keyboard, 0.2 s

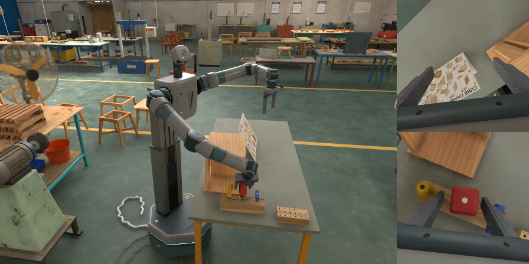R 261 1051 1376, -4 86 50, 100 1 8, 80. L 505 732 1874, 0 100 0, -63 0 -78, 128. Base. Camera 1220, -1 44 90, 100 1 0

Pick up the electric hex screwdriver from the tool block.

R> f5 w2
